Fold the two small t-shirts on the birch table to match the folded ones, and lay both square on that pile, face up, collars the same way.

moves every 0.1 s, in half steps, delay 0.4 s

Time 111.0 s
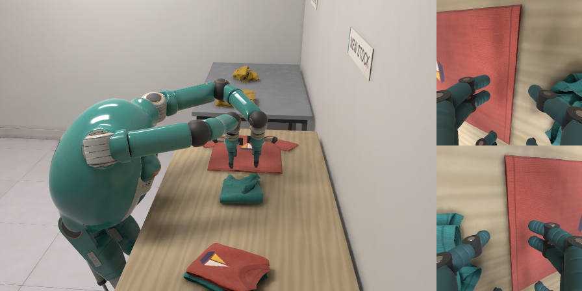C523 R517718727503591541508459591050t500466645i512533646m488533646e483653637 L544717725503591540492541409050t500534645i512467646m488467646e505652766

R500492492t500502500i500499500m500499500 L500488494t500498500i500501500m500501500
R499480486t500506500i500496500m500496500 L499476488t500494500i500504500m500504500
R499472480t500502500i500499500m500499500 L500468482t500498500i500501500m500501500
R498472476t500499500 L499468480t500501500e506474482
R497476472 L500472475e507468478
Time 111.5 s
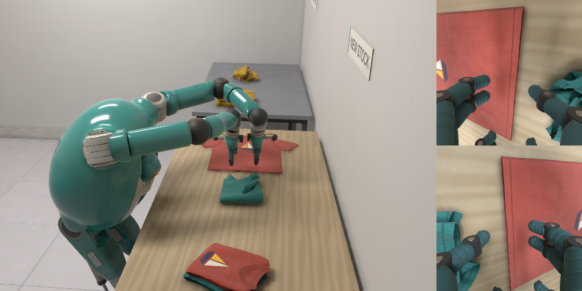C523 R517715727503591541508459591050t500466645i512533646m488533646e483651636 L544714725503591541492541409049t500534645i512467646m488467646e504651766

R498482466498500500500 L501476469e508474475
R498492459492500502500 L499488461494500501500e507478478
R497496455488500501500 L500496457490500500500e507488480
R496500450488500501500 L500500451488500501500e509498479
R496502443486500501500 L498500443486500501500e511502477
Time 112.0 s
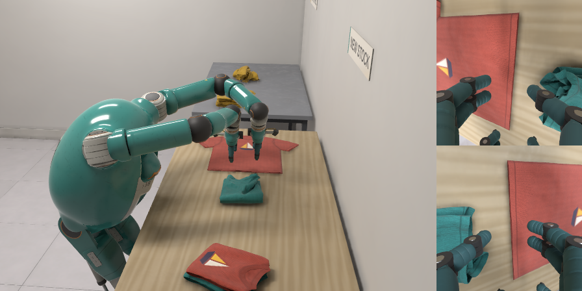C523 R516708720503591540508459591047t500467645i512531646m488532646e485646628 L543706719503591541492541409047t500533645i512469646m488468646e506645761

R495498437486500501500 L497498437484500500500e512500472
R494498435484500502500 L496500433484500500500
R494500435484500502500 L495500431484500502500
R494500435484500502500 L498500433486500501500
R495502437488500501500 L499502436488500501500
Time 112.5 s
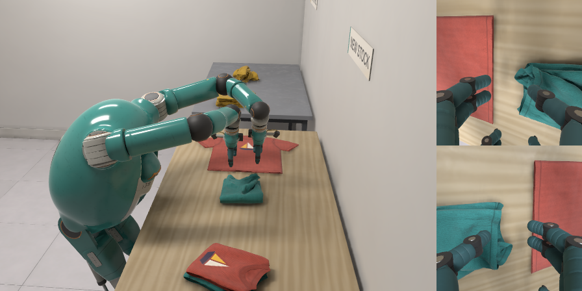C523 R515708705503596530508470595048t500467645i512532646m488532646e485641620 L543705704503596529492530405047t500533645i512468646m488468646e509643755

R495504439492500500500 L497504439492500500500
R496508441 L496510443
R496514443 L497516445
R495520448 L497522447
R496522451 L498526451
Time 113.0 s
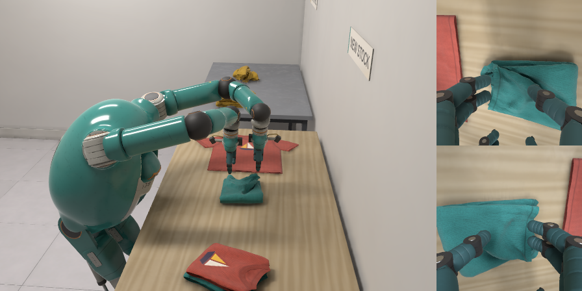C523 R514708689502598519508481598048t500467645i512532646m488532646e485637612 L542706687501598518492519402047t500533645i512468646m488468646e512645747

R495522456 L497530455
R496522458 L499530461
R497522462 L500528465
R498520467 L499524469
R498518474 L498522474
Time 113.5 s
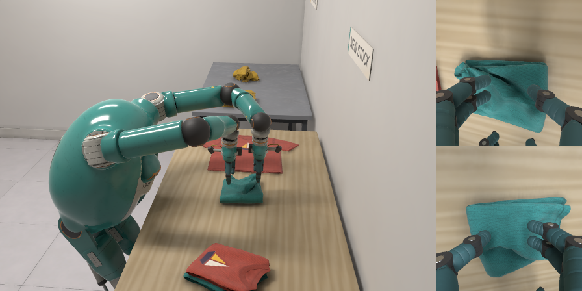C523 R513713675502598517508482598048t500467645i512532646m488532646e484637599 L541711673501598518492518402047t500533645i512468646m488468646e515648735

R499514478 L499518480
R499508488 L499510488
hold
R500500500
hold
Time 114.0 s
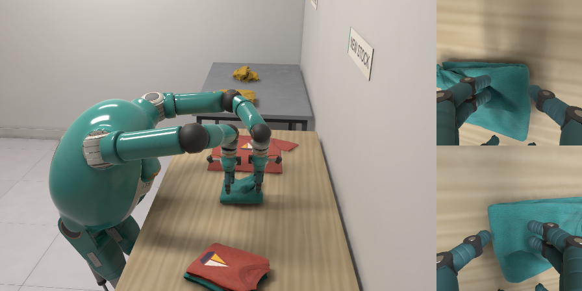C523 R512718666502598517508482598048t500467645i512532646m488532646e482639591 L540718664501598518492518402047t500533645i512468646m488468646e516652726

L500500500
R500506500 L500506500
R500510500 L498512500
R498516500 L498516500498500500500
R498518500 L498520500
R498522500 L499524502
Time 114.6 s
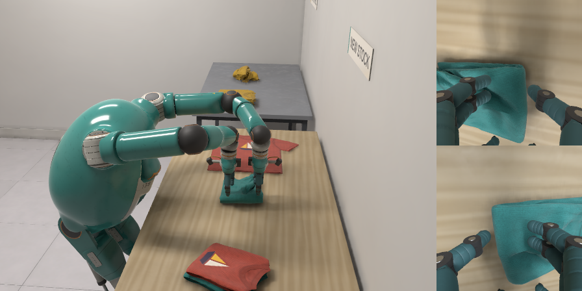C523 R512719665502598517508482598048t500467645i512532646m488532646e482640589 L540719663501598518492518402047t500533645i512468646m488468646e516653724

R498522500500498502500 L497524503
R498522500 L496522501
R498520500 L498522500
R498516500 L498518500
R498514500 L498514500
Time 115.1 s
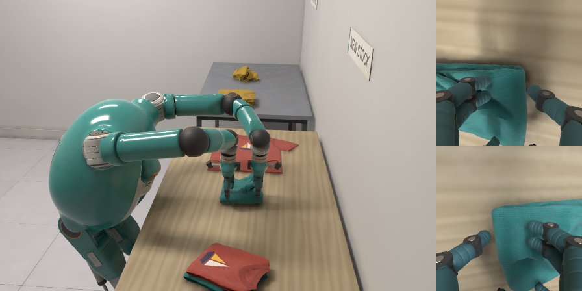C523 R511724665502598517508483598048t500467645i512532646m488532646e483643590 L540724664501599517492517402047t500533645i512468646m488468646e516656725

hold
hold
L500500500
hold
hold
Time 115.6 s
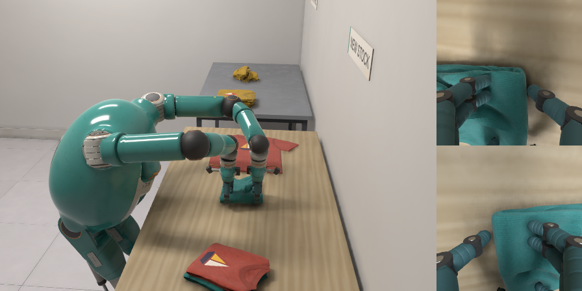C523 R511728665501598518508482598048t500467645i512532646m488532646e484645590 L539729664501599517492517402047t500533645i512468646m488468646e516659725

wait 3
R500502500
R500504500 L500504502
R500506500 L500506502
R500506502 L500506502
R500506502 L500506500
R500506502 L500508500
R500508500 L500508502
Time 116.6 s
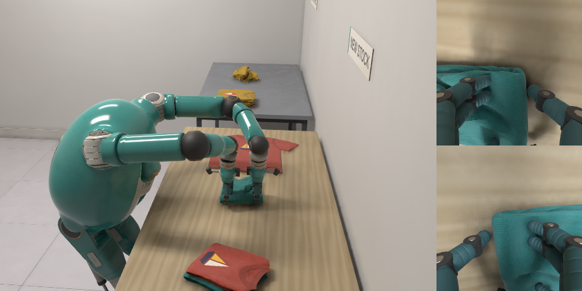C523 R511729665501598518508482598048t500467645i512532646m488532646e484645590 L539729664501599517492517402047t500533645i512468646m488468646e516659725

R500506500 L500506502
R500506502 L500504502i500499500
R500506502 L500504500i500499501
R500508502i500501500 L500504502
L500506502i500498501
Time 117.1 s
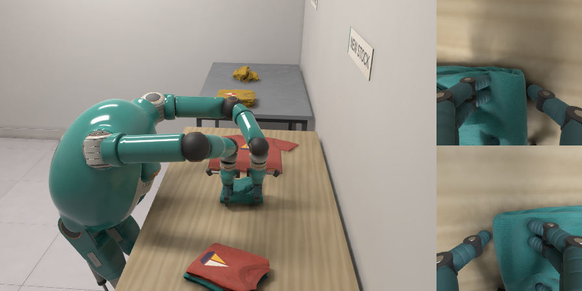C523 R511731665501598518508482598048t500467645i512532646m488532646e484646591 L539731664501599517492517402047t500533645i512469646m488468646e516660725

Rm500501501
R500506500500500500500t500500501
Ri500501501
hold
Lm500499501
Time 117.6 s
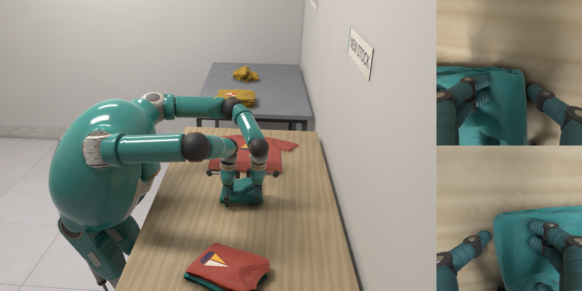C523 R511731665501599517508483598048t500467645i512532646m488532646e484647591 L539732664501599517492517402047t500533645i512468647m488468646e516660725

Rt500499501
Rt500505500i500494500m500495500 Lt500496500i500505500m500505500
hold
R500506502t500505500i500494500m500494500 Lt500496500i500505500m500505500
Rt500505500i500494500m500494500 Lt500496500i500505500m500505500
Rt500505500i500494500m500494500 L500504500t500496500i500505500m500505500
Rt500505500i500494500m500494500 Lt500496500i500505500m500506500
Rt500505500i500493499m500494499 Lt500496500i500506500m500506500
R500506498t500505500i500493499m500493499 L500506498t500496501m500506500
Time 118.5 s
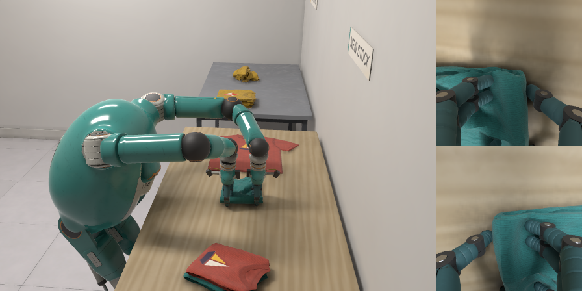C523 R511731665501599517508483598039t500472645i512527647m488528647e484646591 L539732665501599517492517402040t500529645i512472647m488471647e516660726

Rt500505500i500493499 Lt500496500i500506499m500506499
Rt500505500m500494500 Lt500495500i500506499m500507499
R499508496t500505500i500494500 Lt500494500
Rt500505500m500494500 Li500506500
Rt500506500i500494500m500499500 Lt500494500m500501500
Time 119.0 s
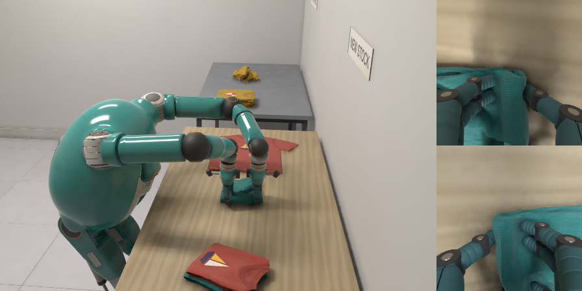C523 R511731666501598518508482598026t500479646i512520647m488523647e484647591 L539732665501598517492517402030t500523646i512476647m488475647e516660725

R499508496t500506499i500493499 Lt500494500i500506500
Rt500506499i500497499m500499499 Lt500494499i500502499
Rt500506499 Lt500494499
Rt500506500 Lt500494499
Rt500506500m500499500 Lt500495500i500502500
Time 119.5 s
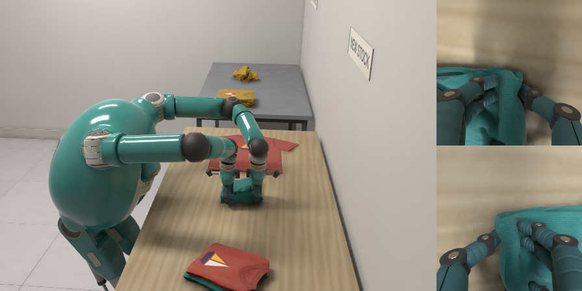C523 R511731666502598518508482598018t500485646i512518648m488522647e484647591 L539732665501598518492518402021t500516646i512479647m488477647e516660725

Rt500506499m500499500 Lt500495500i500501500
Rt500508499i500497499 Lt500495500
Rm500499500 Lt500494499
Rt500508496i500491497m500494498 Lt500493499m500502499
Rt500516491i500484495m500486496 Lt500495498i500503499m500503499
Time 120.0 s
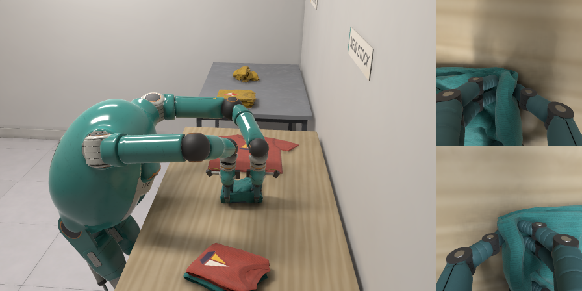C523 R511731666502598518508482598014t500490647i512519648m488523647e484647591 L539732665501598518492518402016t500511646i512478647m488476647e516660725

Rt500522486i500478492m500480494 Lt500489494i500511497m500511497
Lt500482490i500517495m500517495
Lt500479487i500520493m500520493
hold
Ri500480492 Lt500482489m500518494
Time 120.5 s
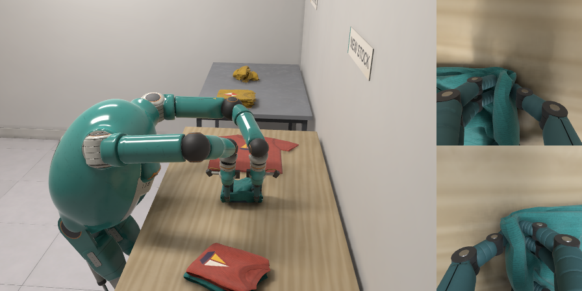C523 R511731666501598518508482598007t500496645i512518647m488522646e484647591 L539732665501598517492517402013t500506646i512476647m488475647e516660725

hold
hold
R499508496
hold
hold
R499510496
hold
R499508496 L501508498
hold
L501506498
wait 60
R498498500 L500496502
R499488504496500501500 L501486506
R500480506 L502476508496500499500
R500472510 L500470508
R500468510498500500500 L500468508
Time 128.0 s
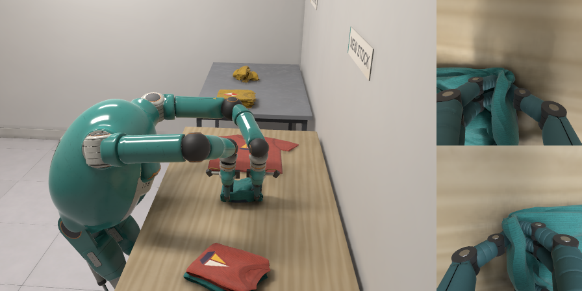C523 R511731666501598518508482598004t500497644i512517647m488520646e484647591 L539732665501598518492518402006t500502644i512478646m488478646e516660726

R500468510496500501500 L502468508498500500500
R500466510 L502466510
R500464510496500501500 L500464510496500501500
R502462508 L500462508
R500460508496500501500 L502460510496500501500
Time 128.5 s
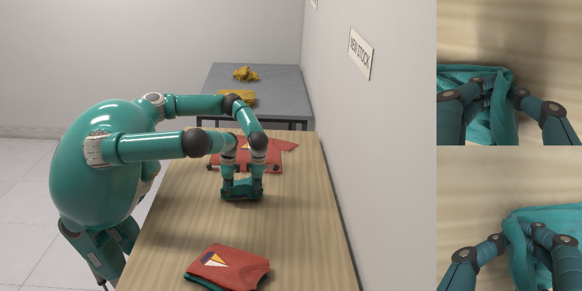C523 R511725668501599516508484598004t500497644i512517647m488519646e484642594 L539725667502599516492516402005t500502644i512479646m488479646e516656730

R502458508496500501500 L502458508496500501500
R502456508496500499500 L500456506496500501500
R499454504494498500500 L499452504496500501500
R500450502494498501500 L500450502494498500500
R502444500494496501500 L502444501492496500500
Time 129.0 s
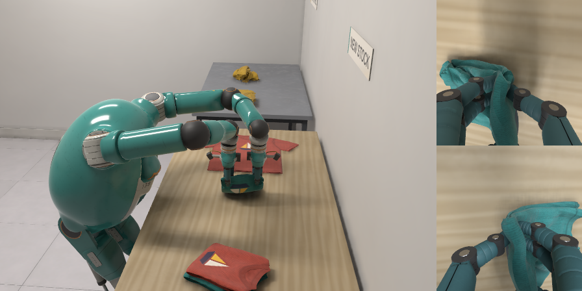C523 R511714670501599513508487599004t500497644i512517647m488519646e483636597 L540714670502599512492512401005t500502644i512479646m488479646e515651735

R501438498492492500500 L503438505492494500500
R501432498490490500500 L502434508492490500500
R501436498490488500500 L502436508492486500500
R503444495490486500500 L502442508490486500500
R504454493490484500500 L502454508490484500500e490476519
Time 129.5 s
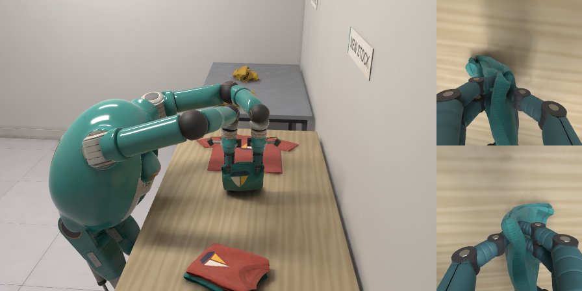C523 R512700671500600507505493600003t500497644i512517647m488519646e481629600 L540700670501600506494506400005t500502644i512479646m488480646e514644739

R504470493490484500500 L504470507490484500500
R504484493489484499500 L504486507489484499500
R506496490489484499500 L502496508491484498500
R505496488491482498500 L503496505491482498500
R504496484491482498500 L503498503491482498500
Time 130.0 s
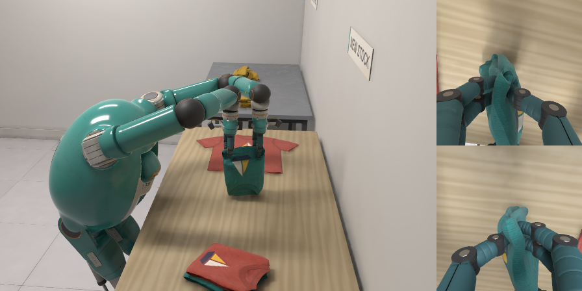C523 R513685669500600498492502600003t500497644i512517647m488519646e479622604 L540685672501600497507497400005t500502644i512479646m488480646e511638743

R506496482489482499500 L502498501489482499500
R508498482489480499500 L502496500489480499500
R508498482491478496500 L502496500491480496500
R507498478491478496500 L501498498493480496500
R508498475491478496500 L499498494491478496500
